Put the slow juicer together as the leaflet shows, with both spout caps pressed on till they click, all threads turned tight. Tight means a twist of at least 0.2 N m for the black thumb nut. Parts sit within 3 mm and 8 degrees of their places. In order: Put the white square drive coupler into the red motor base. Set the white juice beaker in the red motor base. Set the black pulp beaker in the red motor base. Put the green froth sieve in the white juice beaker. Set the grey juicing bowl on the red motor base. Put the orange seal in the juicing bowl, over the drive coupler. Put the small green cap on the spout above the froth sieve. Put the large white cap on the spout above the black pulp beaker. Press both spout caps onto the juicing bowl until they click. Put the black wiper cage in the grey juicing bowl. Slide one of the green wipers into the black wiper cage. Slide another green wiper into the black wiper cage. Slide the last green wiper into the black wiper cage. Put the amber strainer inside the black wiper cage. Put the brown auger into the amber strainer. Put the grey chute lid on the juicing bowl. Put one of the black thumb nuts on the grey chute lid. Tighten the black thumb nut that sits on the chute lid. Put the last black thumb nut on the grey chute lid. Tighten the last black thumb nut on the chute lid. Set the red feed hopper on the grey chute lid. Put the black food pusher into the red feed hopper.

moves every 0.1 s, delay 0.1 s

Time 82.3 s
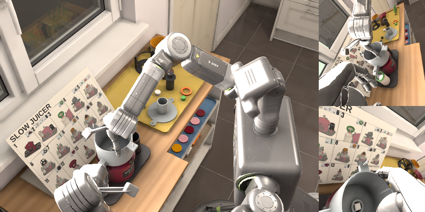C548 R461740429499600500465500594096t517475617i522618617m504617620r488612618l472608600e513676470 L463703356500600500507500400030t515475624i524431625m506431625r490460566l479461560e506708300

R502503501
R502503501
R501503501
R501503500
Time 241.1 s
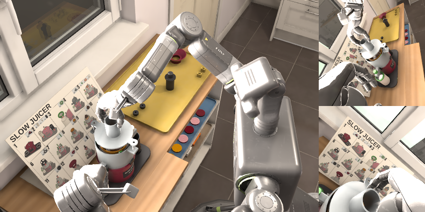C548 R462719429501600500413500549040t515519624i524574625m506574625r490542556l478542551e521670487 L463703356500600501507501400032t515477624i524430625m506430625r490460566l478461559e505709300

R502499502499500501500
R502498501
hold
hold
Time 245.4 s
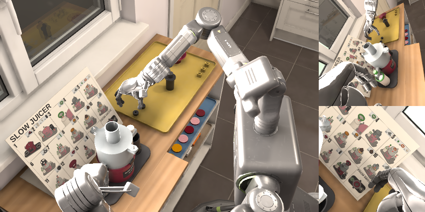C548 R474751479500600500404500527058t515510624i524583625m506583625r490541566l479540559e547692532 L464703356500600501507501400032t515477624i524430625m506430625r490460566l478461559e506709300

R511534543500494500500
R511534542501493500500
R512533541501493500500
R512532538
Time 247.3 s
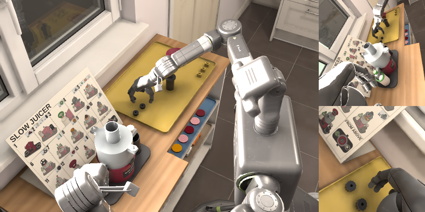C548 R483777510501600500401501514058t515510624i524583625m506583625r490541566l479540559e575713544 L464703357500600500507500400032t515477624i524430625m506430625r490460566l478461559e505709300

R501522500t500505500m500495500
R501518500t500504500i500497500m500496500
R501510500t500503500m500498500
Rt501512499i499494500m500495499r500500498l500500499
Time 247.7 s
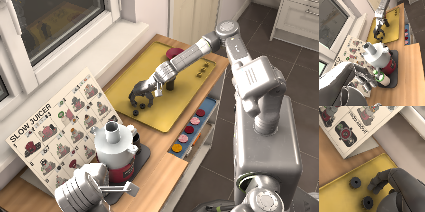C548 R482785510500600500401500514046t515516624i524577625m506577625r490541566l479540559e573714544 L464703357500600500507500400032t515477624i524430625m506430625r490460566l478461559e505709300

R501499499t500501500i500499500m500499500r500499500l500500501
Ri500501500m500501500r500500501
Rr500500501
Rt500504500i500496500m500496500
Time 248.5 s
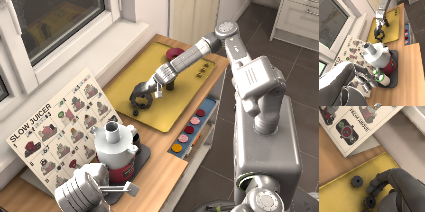C548 R482786510500600500401500514033t515523624i524571625m506572625r490540566l479540560e573715544 L464703357500600500507500400032t515477624i524430625m506430625r490460566l478461559e505709300

Rt500504500i500496500m500496500
Rt500504500i500496500m500496500
Rt500504500i500496500m500496500
Rt500504500i500495500m500496500
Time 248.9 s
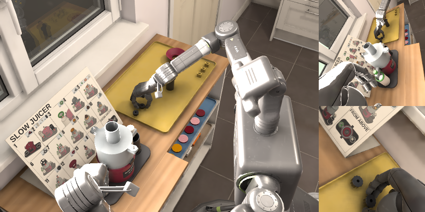C548 R482786510500600500401500514023t515528624i524566625m506567625r490540566l479540560e573715544 L464703357500600500507500400032t515477624i524430625m506430625r490460566l478461559e505709300

Rt500501500i500499500m501500500
R500493498500499500500t501508498i499498499m500498499r500500499l500500499
R498484494500498500500t501515496i499495498m500495498r500500497l500500497
R493473485500496500500t502518494i499492497m499492497
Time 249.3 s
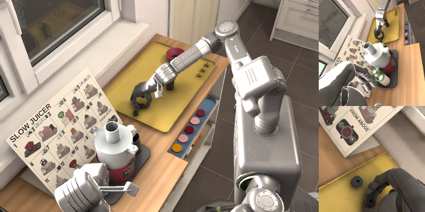C548 R482786509500600500401500514021t515528625i524564625m506565625r490540566l479540560e573714544 L464703357500600500507500400032t515477624i524430625m506430625r490460566l478461559e505709300

R488467475500493500500t501516495r500500497l501500497
R484465469500489500500t502516495i498491498m500491497r500500497
R483468468500484500500r500500497l501501498
R483470467500481500500r500500497l500500498e476483493
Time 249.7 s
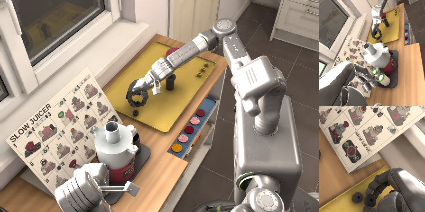C548 R478774501500600500400500504018t515531624i524564625m506565625r490540562l479540556e568711543 L464703357500600500507500400032t515477624i524430625m506430625r490460566l478461559e505709300

R482470465500480500500i499490497r500500497l500500498e474481490
R481468463500480501500e471481487
R481468461500480500500r500501498l500501498
R480468462500480500500
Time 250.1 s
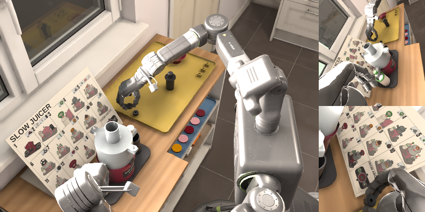C548 R470762487500600500403500477018t515531624i524564625m506565625r491540559l479540554e557704539 L464703357500600500507500400032t515477624i524430625m506430625r490460566l478461559e506708300

R480467462500480500500
R481468462499480501500i498491497r499501499l500501499
R481467462499480501500
R480468463500480500500e467487474
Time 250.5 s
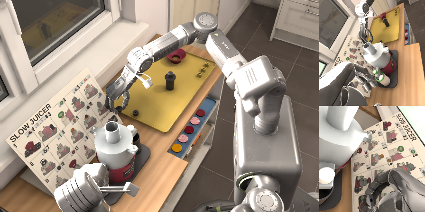C548 R461749471500600500413500451018t515530624i524564625m506565625r490541557l479541552e544698532 L464703356500600500507500400032t515477624i524430625m506430625r490460566l478461559e506708300

R480468463500480500500r500501499l500500499
R481469463500480500500
R483471465499480501500
R484477468500482501500
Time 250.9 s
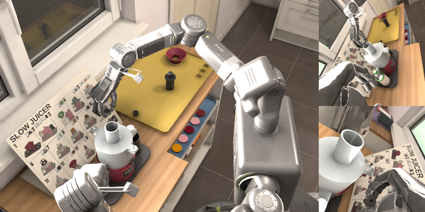C548 R453736456500600500430500428018t515530624i524564625m506565625r490542556l478542551e531694521 L464703356500600501507501400032t515477624i524430625m506430625r490460566l478461559e506709300

R484485469500486500500
R485494471500490500500e476499469
R488501476500494500500
R492502485500497501500
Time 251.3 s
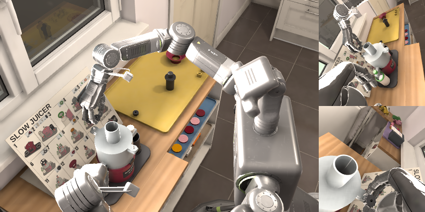C548 R446730443500600500447500415018t515530624i524564625m506565625r490542556l478542551e520694508 L464703356500600501507501400032t515477624i524430625m506430625r490460566l478461559e506709300

R497502494
hold
hold
hold
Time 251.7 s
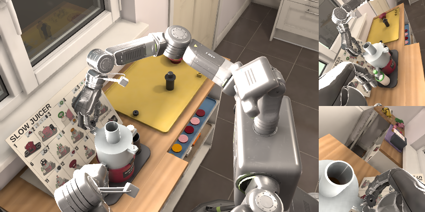C548 R443731439500600500449500414018t515530624i524564625m506565625r490542556l478542551e517694504 L464703356500600501507501400032t515477624i524430625m506430625r490460566l478461559e506709300

hold
hold
R502499501
R502499502
hold
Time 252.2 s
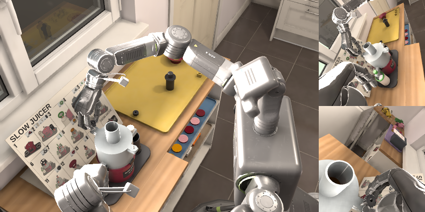C548 R444731439500600500449500414018t515530624i524564625m506565625r490542556l478542551e517694505 L464703356500600501507501400032t515477624i524430625m506430625r490460566l478461559e506709300

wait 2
R502500501
R504501501499500500500
R504503501
R502503501
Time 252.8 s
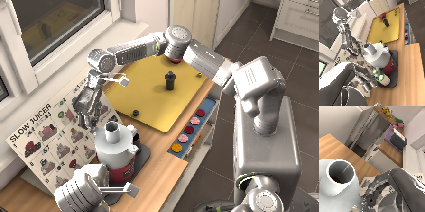C548 R444732439500600499449499414018t515530624i524564625m506565625r490542556l478542551e517694505 L464703356500600501507501400032t515477624i524430625m506430625r490460566l478461559e506709300

R501504500
R501503500
hold
R501500501
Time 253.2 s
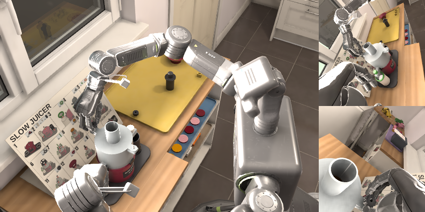C548 R444733439500600499449499414018t515530624i524564625m506565625r490542556l478542551e517695506 L464703356500600501507501400032t515477624i524430625m506430625r490460566l478461559e506709300

hold
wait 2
R502501501
R502502501
R502503501
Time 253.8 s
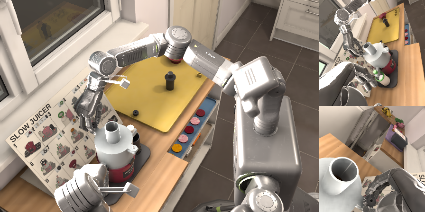C548 R444734439500600499449499414018t515530624i524564625m506565625r490542556l478542551e517696506 L464703356500600501507501400032t515477624i524430625m506430625r490460566l478461559e506709300

R502503500
hold
hold
hold
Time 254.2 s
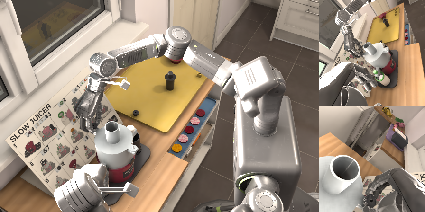C548 R444735439500600499449499414018t515530624i524564625m506565625r490542556l478542551e517696506 L464703356500600501507501400032t515477624i524430625m506430625r490460566l478461559e506709300

R501500501500506500500t503523492i498488496m499488495r500501500
R501500501500513500500t504525491i498487496m499487494
R501499501500517500500e507487503
R501499501500518500500
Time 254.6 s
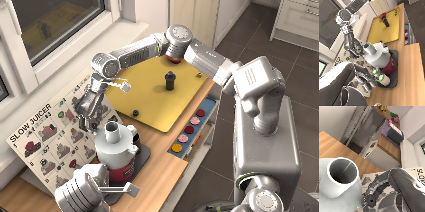C548 R444735439500600499440499420018t515531624i524563625m505564625r490543556l478542551e518695507 L464703356500600501507501400032t515477624i524430625m506430625r490460566l478461559e506709300

R501499501501518500500
R501499501501520500500m500488495e507482498
R501500501500529500500e508470491
R501500501500538500500
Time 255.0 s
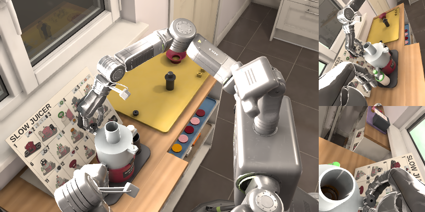C548 R444735439500600500420500440018t515530624i524563625m505564624r490543556l478542551e521688507 L464703356500600501507501400032t515477624i524430625m506430625r490460566l478461559e506709300

R501500501500545500500t503524492i498488496m500489496
R500500501500549500500e502466466
R500500501500551500500
R500500501500552500500t502523492m500490496
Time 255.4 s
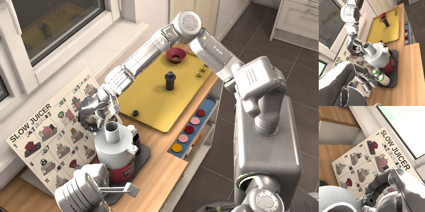C548 R444735439500600500400500499018t515530624i524563625m505563625r490543556l478542551e524674498 L464703356500600501507501400032t515477624i524430625m506430625r490460566l478461559e506709300

R500500501500553500500t502522492i498489496e484498457
R500500501500554500500e477513460
R501500502500554500500t502521493i498490497m500491496
R501500502500554500500
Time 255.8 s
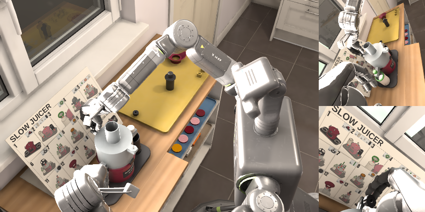C548 R444735439500600500425500566018t515530624i524562625m505563625r490543556l478542551e518671482 L464703356500600501507501400032t515477624i524430625m506430625r490460566l478461559e505709300

R501500501500553500500t503523492
R501500501499553500500e477537459
R502500501499544500500e478542469
R502501502499531499500
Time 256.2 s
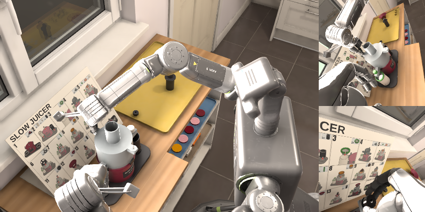C548 R444735439499600500489500599018t514530624i524563625m505564625r490543556l478542551e510680464 L464703356500600501507501400032t515477624i524430625m506430625r490460566l478461559e505709300

R502501501500520499500
R502501501500516499500e499510478
R502501502499515499500e502504475
R502501502499515499500e504504471
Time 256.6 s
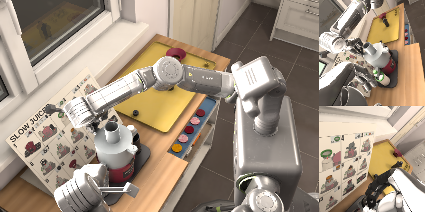C548 R444735439500600501518499598018t514530624i524563625m505564624r490543556l478542551e507689456 L464702356500600501507501400032t515477624i524430625m506430625r490460566l478461559e506708300

R502502502499515500500e502508467
R502500501499511500500 Le500499500
Rt503524491i499489496
R502500501
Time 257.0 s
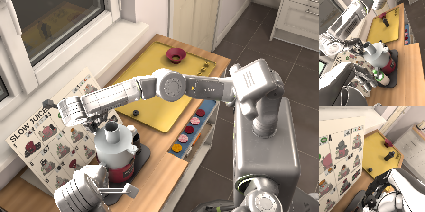C548 R444735439500600501535500594018t514530624i524563625m505564624r490543556l478542551e508690445 L464703356500600501507501400032t515477624i524430625m506430625r490460566l478461559e505709301

hold
Rt504525491m500490496
Rt502516495i498493498m500493498
Rt500504499i499498499m500498499
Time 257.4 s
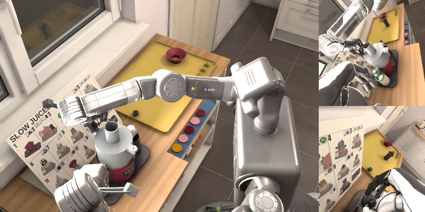C548 R444736439500600500535500594018t514530624i524563625m506564625r490543556l478542551e508690444 L464703356500600501507501400032t515477624i524430625m506430625r490460566l478461559e506708300

R502500501500500500500t500499500i500501500m500501500
Rt500499500m500501500
R502500501500496500500t500499500i500502500m500502500
R502500501499485500500t500498500i500502500m500502500
R502499502499474500500t501494500i500507500m500506500r500499502l500499501e505472530
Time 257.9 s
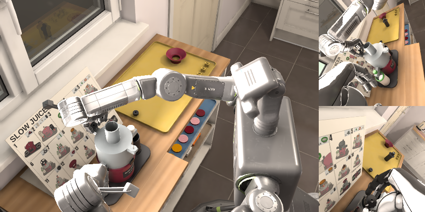C548 R444736439500600501531499595023t514527624i524565625m505566625r490543556l478542551e508690445 L464703356500600501507501400032t515477624i524430625m506430625r490460566l478461559e506708300

R503498501500469500500i500506500m500507500r500500504l501497503e505476535
R502498501500462500500t501497500m501504500r500499504l501498505e504484544
R501498500500452500500i499501500
R501497500499446500500r500497504l500500502
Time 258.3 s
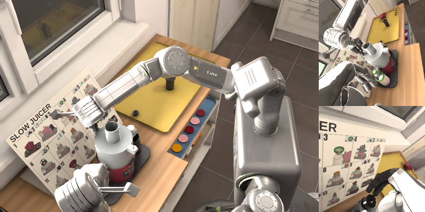C548 R444736439500600501483499599034t515522624i524571625m506572625r490542560l479539555e511680459 L464703356500600501507501400032t515477624i524430625m506430625r490460566l478461559e506708300

R502497500499444500500r500498504l500500502
R502498501499445500500r500499504
R502499502500444500500r500500502l500500502
R502500502500444500500r500500502e513511553
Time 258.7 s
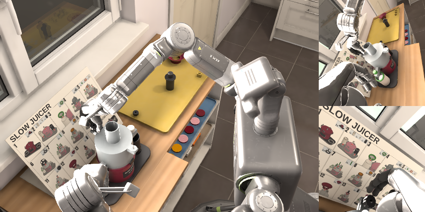C548 R444735439500600500418500558034t515522624i524571625m507572625r490540565l478539557e516674481 L464703356500600501507501400032t515477624i524430625m506430625r490460566l478461559e506708300

R501501501499445500500l501500502
R501500501499447500500e509523542
R501500502499449500500
R501500502499452500500
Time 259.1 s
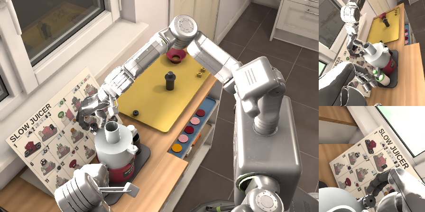C548 R444735439500600500401500485034t515522624i524571625m507572625r490540566l479539559e521680501 L464703356500600501507501400032t515477624i524430625m506430625r490460566l478461559e506708300

R500500502499453499500
R500500502500453499500
R500501502500452500500m500499501
R501501501500452500500
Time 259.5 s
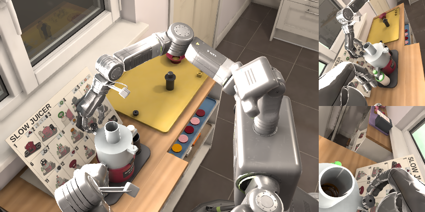C548 R444735440500600501431501427034t515522624i524571625m507572625r490540566l479539559e519693508 L464703356500600501507501400032t515477624i524430625m506430625r490460566l478461559e506709300

R501500500500450500500
R501499500500447500500
R501500500499452500500e476506451
R502500500500463499500
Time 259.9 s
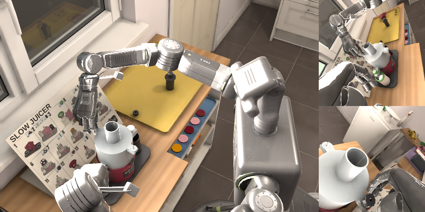C548 R444735440500600500495500400033t515522624i523571625m506571626r490540566l479539559e511703498 L464703356500600501507500400032t515477624i524430625m506430625r490460566l478461559e506709300

R502499500501472500500
R502499501501474500500
R501499501501478500500
hold
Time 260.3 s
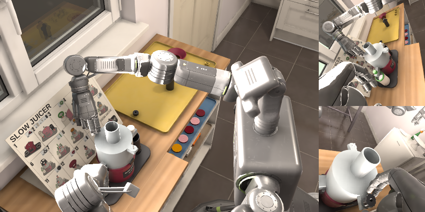C548 R444735440500600499536499407033t515522624i524571625m506571626r490540566l479539559e505703480 L464703356500600501507501400032t515477624i524430625m506430625r490460566l478461559e506708300

R503499500501496500500
hold
hold
hold
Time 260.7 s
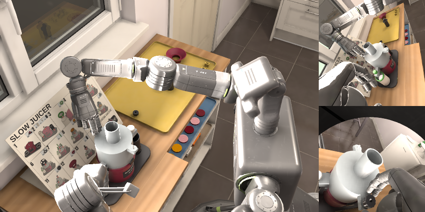C548 R444735439501600500542500409033t515522624i524571625m506571626r490540566l479539559e503702471 L464703356500600501507501400032t515477624i524430625m506430625r490460566l478461559e506708300

hold
hold
hold
hold
Rt500504500i500497501m500495500
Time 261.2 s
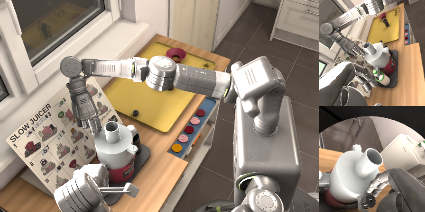C548 R444735439501600500542500409033t515522624i523571625m506571626r490540566l479539559e503702471 L464703356500600501507501400032t515477624i524430625m506430625r490460566l478461559e506708300

Rt500510500i500491501
Rt500510500i500490500m500494500
Rt500504500m500494500
Rt500504499m500497499
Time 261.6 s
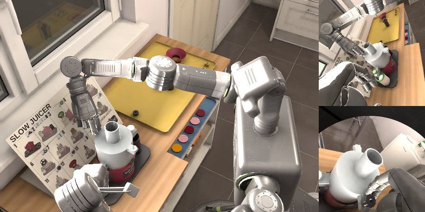C548 R444735439501600500542500409021t515528625i524565626m507565626r490540566l479539559e503702471 L464703356500600501507501400032t515477624i524430625m506430625r490460566l478461559e506708300

Rt501515495i498490497m499494497r500500498l500500498
R502500501t503525491i498486495m499490495r500500497
R502500501500502500500t503525491i498486495r500500497l501500497
R502499501500511501500t503521493r500500497
R502499501500520501500t502517495i498489497m500493498r500500497l501501498
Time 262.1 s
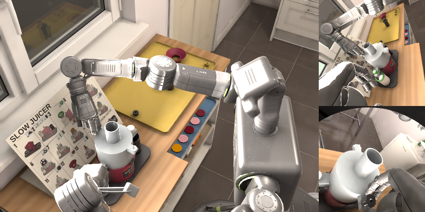C548 R444736439501600501540500408018t515530624i525563626m506563625r490540563l479539557e503702472 L464703356500600501507501400032t515477624i524430625m506430625r490460566l478461559e506708300

R503499502499525500500t503518494m500493497r500500497l500500498e510503547
R503499501499527500500t504521493i497487496m500491497r500500497l500500498
R502499501500536500500t504523492i497486495m500490496r500500497l500500498
R502499501500547500500t504522492l500501498e524493548
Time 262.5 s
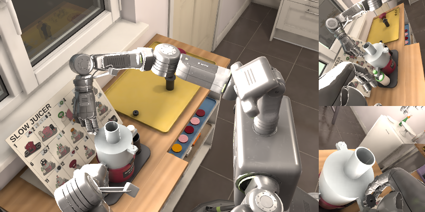C548 R444736439500600500506500400018t514530624i524563626m506564625r491540560l479539554e507703490 L464703356500600501507501400032t515477624i524430625m506430625r490460566l478461559e506709300

R502499501499553501500t504522493i498487496r500501498l500501498
R502499501499552501500t504521493m500491497e525475531
R502499500499549501500
R502499500500547500500r499501499l500501499
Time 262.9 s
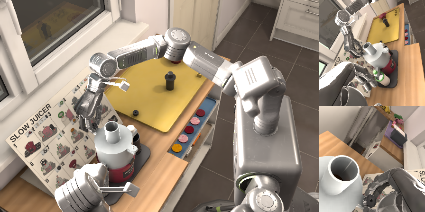C548 R444736439500600500439500420018t514530624i525563626m506564625r491540558l479540552e517698506 L464703356500600501507501400032t515477624i524430625m506430625r490460566l478461559e506708300

R502499500500548500500e511465494
R502499500500548500500t504519494i497488496r499501499
R502499500500548501500m500492496r500501499e502465474
R502499500501552500500r500502499
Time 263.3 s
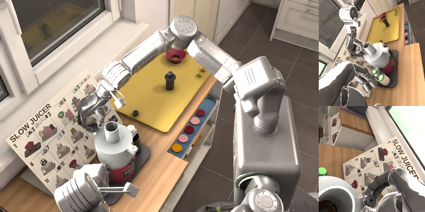C548 R444736439501600499403500474018t514530624i524563626m506564625r490541557l478541551e522684505 L464703356500600501507501400032t515477624i524430625m506430625r490460566l478461559e506709300

R502499500501555500500
R501499500501556500500e488481448
R501499500501557501500t504521493i498485495m499490496
R501499500501557500500
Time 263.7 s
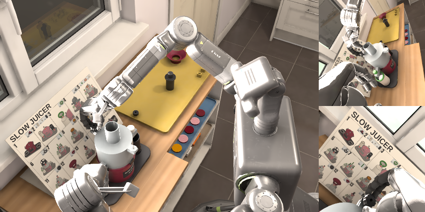C548 R444736439500600499412501547019t515530624i524564626m507564625r490543556l478541551e519674490 L464703356500600501507501400032t515477624i524430625m506430625r490460566l478461559e506708300

R501499501501557500500
R500499500501557500500
R500499500501555500500m500491497e477537454
R501499500500544500500e480540468
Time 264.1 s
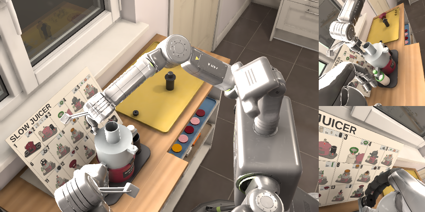C548 R444736439500600500471500596018t515530624i525563626m506564625r490543556l478541551e513677469 L464703356500600501507501400032t515477624i524430625m506430625r490460566l478461559e506708300

R502499502500530500500
R503499502501520500500
R503500502501517499500e499509476
R502500502500517499500e502505472
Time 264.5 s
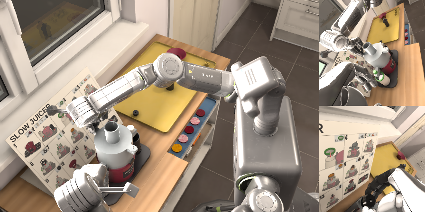C548 R444736439500600500512500599018t516530624i525563626m506563625r490543556l478541551e507688459 L464703356500600501507501400032t515477624i524430625m506430625r490460566l478461559e506708300

R502500502500517500500e502503467
R501500501500515500500t503520493i497487495m500493497e505507466
R501499501500510501500
hold
